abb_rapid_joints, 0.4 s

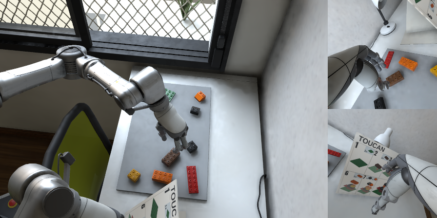R joints 99 27 -62 88 -116 95 -103, 601 99 1030, 0 0 -100, 100 0 0, 104, tips 9 -10 133, 25 112 135, 7 113 135, -11 113 131. L joints 29 67 -14 108 70 -73 11, 640 437 886, -1 0 -100, -93 37 1, 38, tips 14 -24 134, 26 -80 135, 7 -78 135, -10 -43 71. Torso joints 607. Base. Camera 773 -36 1764, -18 55 -81, 94 33 1
T_ROB_R: MoveAbsJ [98.7,27.4,-62.4,87.7,-116.1,95.3,-103.1], vmax, fine, tool0;
T_ROB_R: g_MoveTo 103.7;
T_ROB_R: Set_thumb [8.8,-10.0,133.1];
T_ROB_R: Set_index [24.9,112.2,134.9];
T_ROB_R: Set_middle [6.5,112.7,135.3];
T_ROB_R: Set_ring [-11.4,113.1,131.3];
T_ROB_L: MoveAbsJ [28.6,67.3,-13.9,108.0,69.9,-73.2,10.5], vmax, fine, tool0;
T_ROB_L: g_MoveTo 38.2;
T_ROB_L: Set_thumb [14.3,-24.3,133.6];
T_ROB_L: Set_index [25.5,-79.7,135.5];
T_ROB_L: Set_middle [6.5,-77.9,134.8];
T_ROB_L: Set_ring [-10.4,-43.5,70.5];
Set_torso [607.2];
Set_base [0.0,0.0,0.0];

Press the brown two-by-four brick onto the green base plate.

T_ROB_L: MoveAbsJ [29.2,65.6,-15.1,106.6,68.5,-72.0,9.4], vmax, fine, tool0;
T_ROB_L: g_MoveTo 43.1;
T_ROB_L: Set_thumb [13.3,-21.3,134.6];
T_ROB_L: Set_index [25.5,-80.7,135.5];
T_ROB_L: Set_middle [6.5,-80.9,135.8];
T_ROB_L: Set_ring [-10.5,-43.4,70.8];
Set_base [0.2,0.1,0.0];
